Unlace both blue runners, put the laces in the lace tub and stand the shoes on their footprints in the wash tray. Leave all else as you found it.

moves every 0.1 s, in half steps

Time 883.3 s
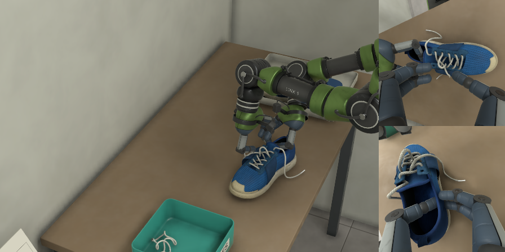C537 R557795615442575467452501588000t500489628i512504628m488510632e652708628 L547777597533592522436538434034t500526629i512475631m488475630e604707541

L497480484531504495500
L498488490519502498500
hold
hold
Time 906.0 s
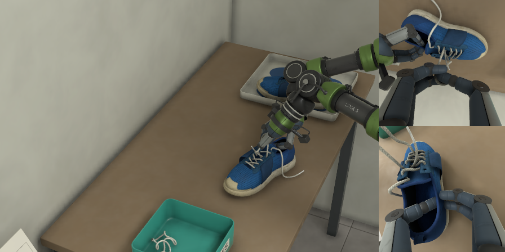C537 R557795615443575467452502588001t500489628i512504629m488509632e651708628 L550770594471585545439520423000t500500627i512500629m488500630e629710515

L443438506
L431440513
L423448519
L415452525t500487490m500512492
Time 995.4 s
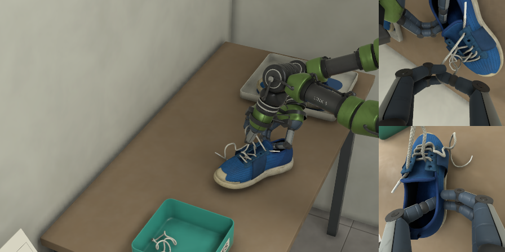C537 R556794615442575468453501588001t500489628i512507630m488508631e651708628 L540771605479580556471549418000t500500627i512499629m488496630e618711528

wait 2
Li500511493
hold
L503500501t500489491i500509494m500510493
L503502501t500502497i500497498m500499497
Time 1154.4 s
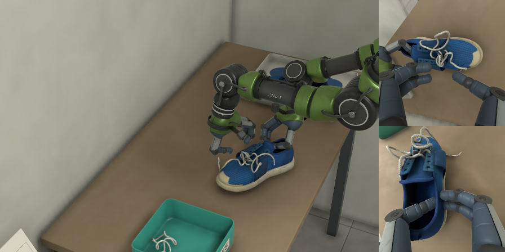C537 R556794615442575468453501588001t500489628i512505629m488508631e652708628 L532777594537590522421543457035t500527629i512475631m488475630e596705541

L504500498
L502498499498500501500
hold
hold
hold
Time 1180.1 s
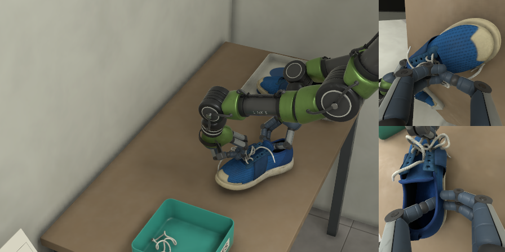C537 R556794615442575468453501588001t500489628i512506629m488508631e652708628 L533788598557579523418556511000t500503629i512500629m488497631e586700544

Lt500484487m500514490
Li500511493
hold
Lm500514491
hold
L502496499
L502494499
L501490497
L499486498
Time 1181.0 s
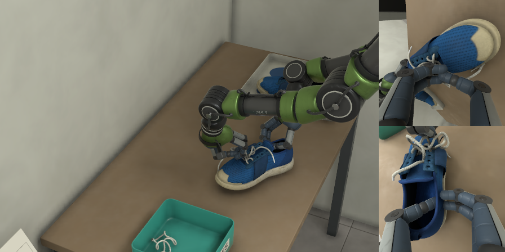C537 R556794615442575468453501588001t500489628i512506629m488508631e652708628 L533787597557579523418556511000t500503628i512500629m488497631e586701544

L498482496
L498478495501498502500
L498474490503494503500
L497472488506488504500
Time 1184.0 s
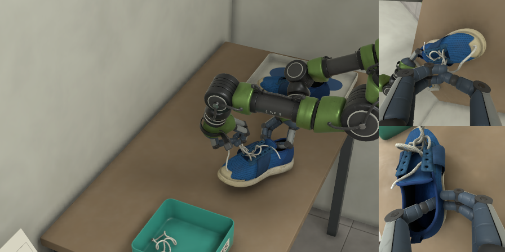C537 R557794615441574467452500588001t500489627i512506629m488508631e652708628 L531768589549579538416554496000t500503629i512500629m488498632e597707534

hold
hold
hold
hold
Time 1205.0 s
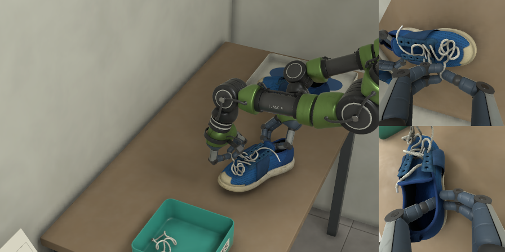C537 R557794615442575468453501588001t500489628i512505629m488508631e652708628 L527784592529590532422542453000t500508631i512494632m488494632e597706539

Lt500498498i500502498m500502498
Lt500491494i500507495m500507495
Lt500485489i500512492m500512492
Lt500481485i500515490m500515490
hold
Lt500485488m500513492
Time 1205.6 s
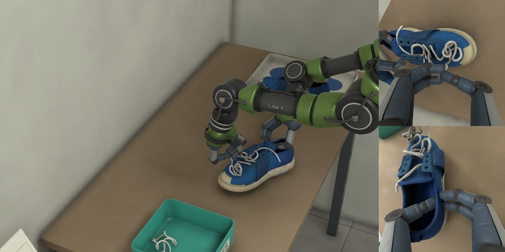C537 R557794615442575468453501588001t500489628i512505629m488508631e652708628 L527784592529590532422542453000t500504628i512497630m488497630e597706539

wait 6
L502498499
L502496499
L502492499497502499500
L502484499495502498500
L501478497493504494500
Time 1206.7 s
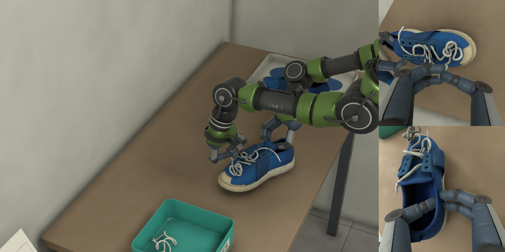C537 R557794615442575468453501588001t500489628i512505629m488508631e652708628 L527782592530590530422542453000t500504628i512497630m488497630e597706539

L499470498490504493500
L498466496490506493500
L497462493490506493500
L495460489491506495500
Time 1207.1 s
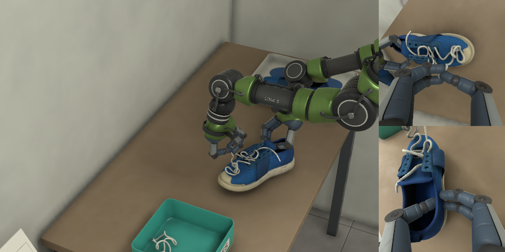C537 R557794615442575468453501588001t500489628i512505629m488508631e652708628 L528778591534591525422542453000t500504628i512497630m488497630e595705541

L492460488492504497500
L492462488492504497500
L491464489492502497500
L491464489494502496500
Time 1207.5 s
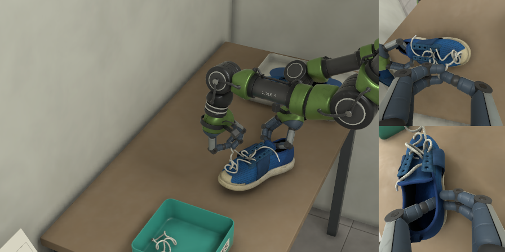C537 R557794615442575468452501588001t500489628i512505629m488508631e652708628 L527773589537591520422542453000t500504628i512497630m488496631e594704541

L491466489494502496500
L491464489495502498500i500513492
L488464488495504498500m500515488
L488464488495504498500t500485488
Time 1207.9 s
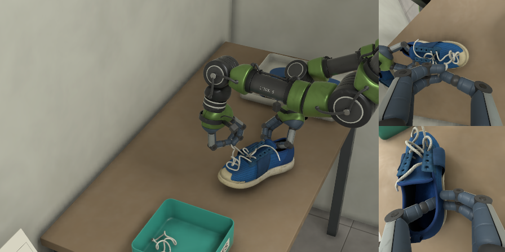C537 R557794615441574468452500588001t500489628i512505629m488508631e652708628 L527769588539591516422542453000t500504628i512497630m488495634e592704542

L485462487495502498500
L485462487495502498500
L485460487495502498500
L487462486495502498500
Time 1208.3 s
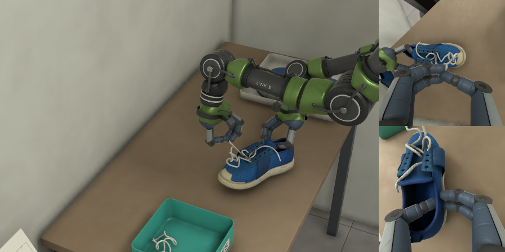C537 R557794615442574468452501588001t500489628i512505629m488508631e652708628 L525764586541590513422542453000t500504628i512497630m488497632e591703543

L490464487495502498500m500514489
L495474489495502498500m500513490
L499478494497502497500
hold
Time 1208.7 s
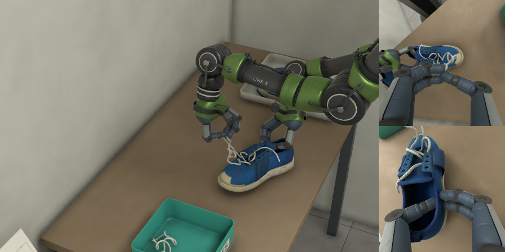C537 R556794615442575468453501588001t500489628i512505629m488508631e651708628 L524760584542590510423542452000t500504628i512497630m488497631e589702543

hold
hold
hold
hold
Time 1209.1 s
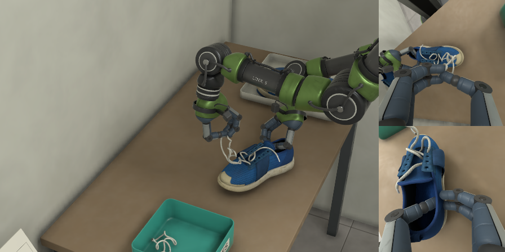C537 R556794615442575468453501588001t500489628i512505629m488508631e652708628 L524759584543590510423542453000t500504628i512497630m488497631e589702543

hold
hold
hold
hold
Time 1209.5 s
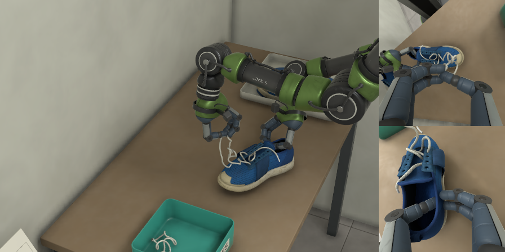C537 R556794615442575468453501588001t500489628i512505629m488508631e652708628 L524759584543590510423542453000t500504628i512497630m488497631e589702543

hold
hold
hold
hold
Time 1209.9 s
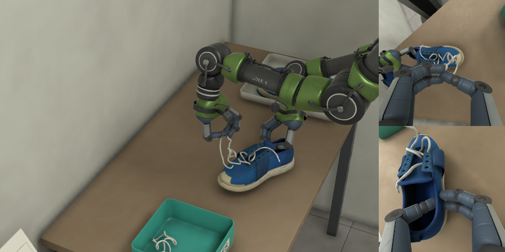C537 R556794615442575468453501588001t500489628i512505629m488508631e652708628 L524759584543590510423542453000t500504628i512497630m488497631e589702543

hold
hold
hold
hold
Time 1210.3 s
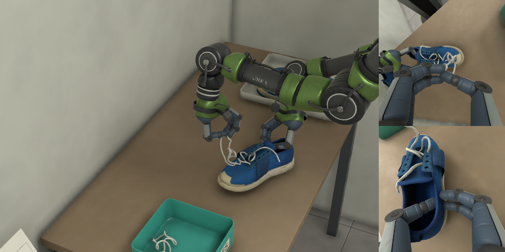C537 R556794615442575468453501588001t500489628i512505629m488508631e652708628 L524759584543590510423542453000t500504628i512497630m488497631e589702543

hold
hold
L500490496503496503500
L500480491509492505500
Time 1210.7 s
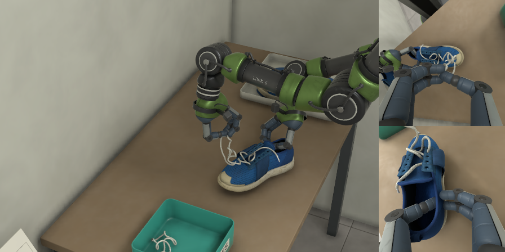C537 R556794615442575468453501588001t500489628i512505629m488508631e652708628 L524759584542590511423542452000t500504628i512497630m488497631e589702543

L501464482516486510500
L501452473521482512500
L500438465527478516500
L500428461532472518500
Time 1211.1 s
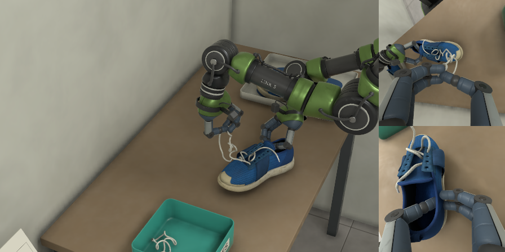C537 R556794615442575468453501588001t500489628i512505629m488508631e652708628 L524752581535591523424542450000t500504628i512497630m488497631e594705538

L498420457535470519500
L499414454536468521500
L498412452536468521500
L497412453534468522500
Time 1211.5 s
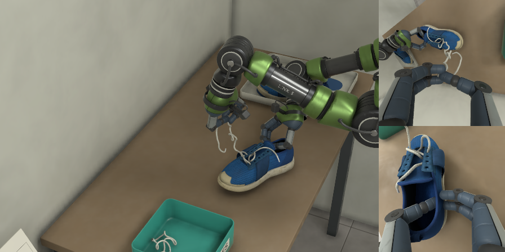C537 R556794615442575468453501588001t500489628i512505629m488508631e651708628 L522738573517586548429544445000t500503628i512498629m488497631e603708530

L496416456530470522500
L495420460525472522500
L497426464520476520500
L496430467517478519500
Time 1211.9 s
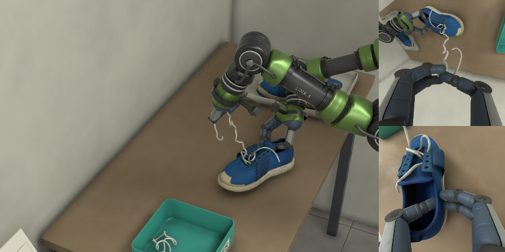C537 R556794615442575468453501588001t500489628i512505629m488508631e651708628 L521725567499580561432544441000t500503628i512498629m488497631e609710526

L496436471514480516500
L497444473511482515500
L499462483509488509500
L500478491505492506500
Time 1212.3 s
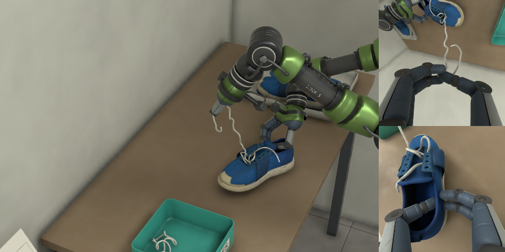C537 R556794615442575468453501588001t500489628i512505629m488508631e651708628 L520717563488575565435543437000t500503628i512498629m488497631e612710525

hold
hold
L503498501500500500500
hold
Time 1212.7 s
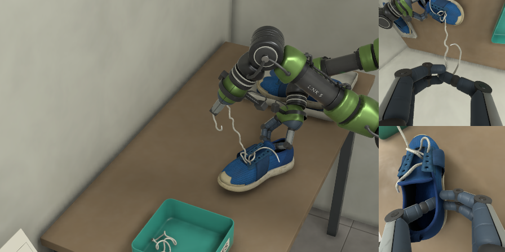C537 R556794615442575468453501588001t500489628i512505629m488508631e651708628 L520716563486575565435543437000t500503628i512498629m488497631e613710525

hold
hold
hold
hold
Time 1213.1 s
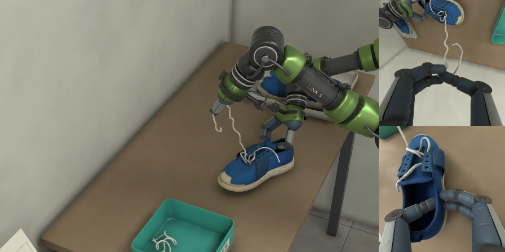C537 R556794615442575468453501588001t500489628i512505629m488508631e651708628 L520716563486575565435543437000t500503628i512498629m488497631e613710525

hold
hold
hold
hold
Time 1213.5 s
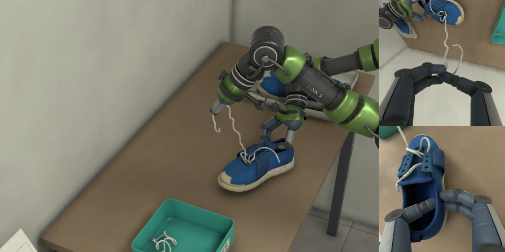C537 R556794615442575468453501588001t500489628i512505629m488508631e651708628 L520716563486575565435543437000t500503628i512498629m488497631e613710525

hold
hold
hold
hold
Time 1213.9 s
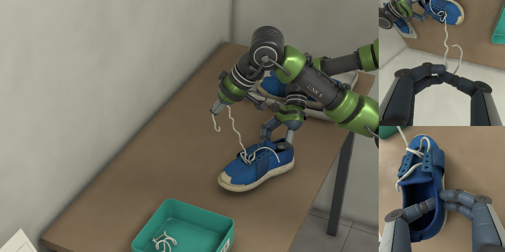C537 R556794615442575468453501588001t500489628i512505629m488508631e651708628 L520716563486575565435543437000t500503628i512498629m488497631e613710525

hold
hold
hold
L501492497501498502500
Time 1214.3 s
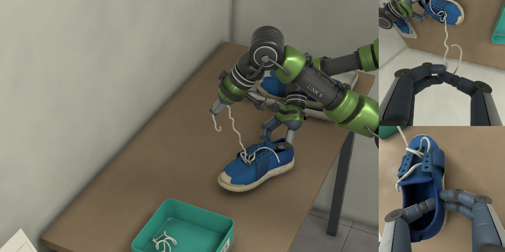C537 R556794615442575468453501588001t500489628i512505629m488508631e651708628 L520716563486575565435543437000t500503628i512498629m488497631e613710525

L499486494502496504500
L498476490503494507500
L495468489504494509500
L492460486504494509500
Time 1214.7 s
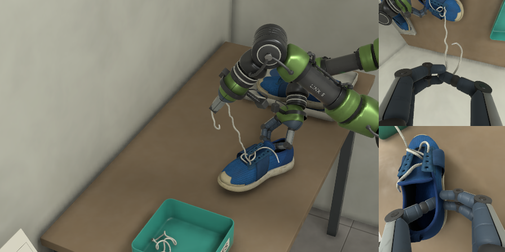C537 R556794615442575468453501588001t500489628i512505629m488508631e651708628 L519713561481573566436542436000t500503628i512498629m488497631e613710525

L491456484505494511500
L490452483503492512500
L490452483504492514500
L490452483504492514500
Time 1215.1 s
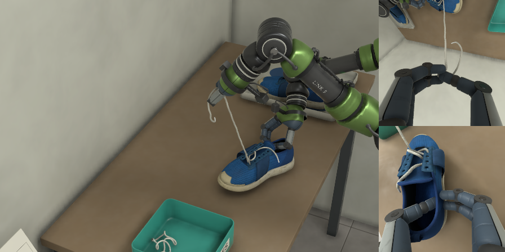C537 R557794615442575468452501588001t500489628i512505629m488508631e651708628 L517705558474570567436539434000t500503628i512498630m488497631e612710524

L491454484505492511500
L491454484505494511500
L491456484504494509500
L490460483502494510500
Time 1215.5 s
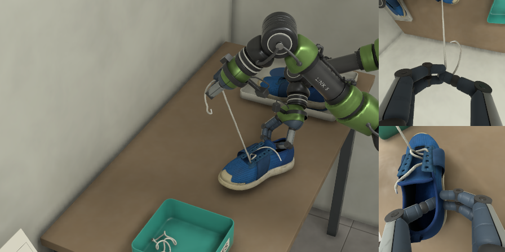C537 R557794615442574468452501588001t500489628i512505629m488508631e652708628 L515699556468566568436537433000t500503628i512498630m488497631e611710524

L491462484502496510500
L492464486500496511500
L493464485500498509500
L495472489
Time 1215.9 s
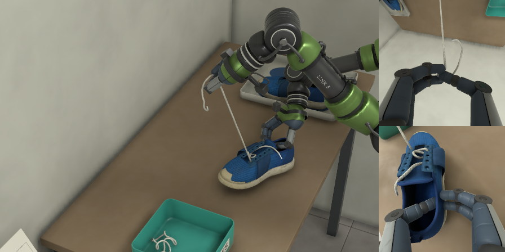C537 R557794615442574467452501588001t500489628i512505629m488508631e652708628 L514694554463564567436535432000t500503628i512497630m488497631e609710524

hold
hold
hold
hold
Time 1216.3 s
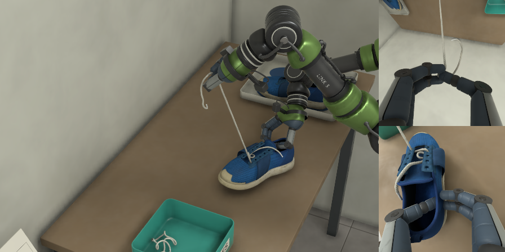C537 R557794615442574467452501588001t500489628i512505629m488508631e652708628 L513693553463564567435534432000t500503628i512497630m488498631e608710524

hold
L503496501500500500500
hold
hold
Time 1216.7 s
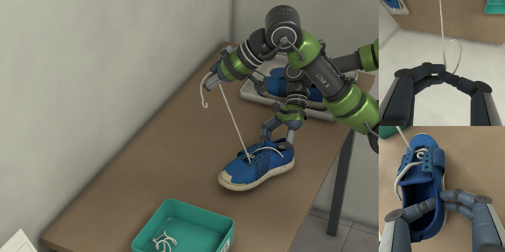C537 R557794615442575468452501588001t500489628i512505629m488508631e652708628 L513692553462564567435534432000t500503628i512497630m488497631e608710524

hold
hold
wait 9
L501494497499500503500
L500490496
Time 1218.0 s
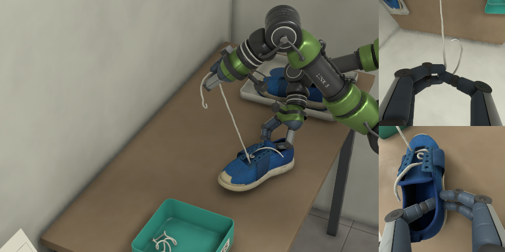C537 R557794615442575468452501588001t500489628i512505629m488508631e651708628 L513692553463564567435534432000t500503627i512497630m488498631e608710524

L498484495500498504500
L498480495500498504500
L497476493501498506500
L496474491501498506500
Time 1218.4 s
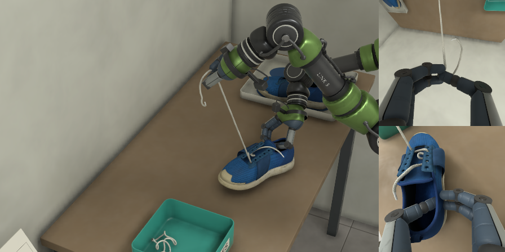C537 R557794615442575468452501588001t500489628i512505629m488508631e652708628 L512691553461563567435533431000t500503627i512497630m488498631e607710524

L495472489501498506500
L494470487501498506500
L494470487501498506500
L494472487501500506500
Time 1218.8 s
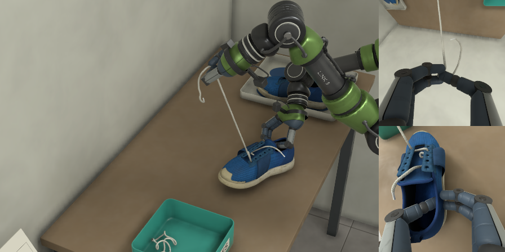C537 R557794615441574467452500588001t500489628i512505629m488508631e652708628 L512687551458561567435531431000t500503627i512497631m488498631e606709524

L496478491
L497484493499500503500
hold
hold
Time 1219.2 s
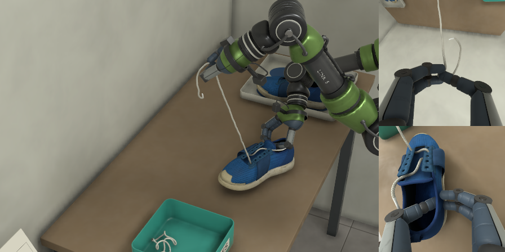C537 R557794615442575467452501588001t500489628i512505629m488508631e651708628 L511684550457560567434530431000t500503627i512497630m488497631e604709523

hold
hold
hold
hold
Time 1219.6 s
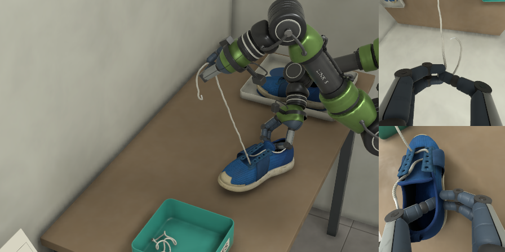C537 R557794615442575468452501588001t500489628i512505629m488508631e651708628 L510684550457561567434530431000t500503627i512497630m488497631e604709523

hold
hold
hold
hold
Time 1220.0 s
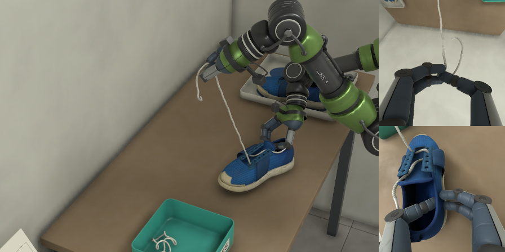C537 R557794615442575468452501588001t500489628i512505629m488508631e651708628 L510684550457561567434530431000t500503627i512497630m488498631e604709523

L502490499499500503500
L500484496500498504500
L496474491501498508500
L492466488500498511500
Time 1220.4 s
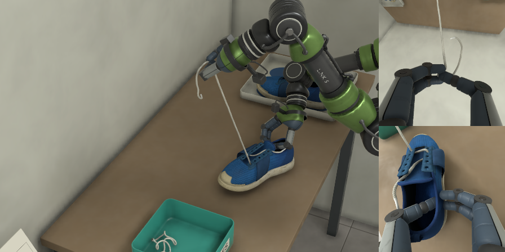C537 R557794615442575468452501588001t500489628i512505629m488508631e651708628 L510683549455560567434529430000t500503627i512497630m488498631e604709523

L491456484497500512500
L489450481491500515500
L488446479486502517500
L487446477483502516500
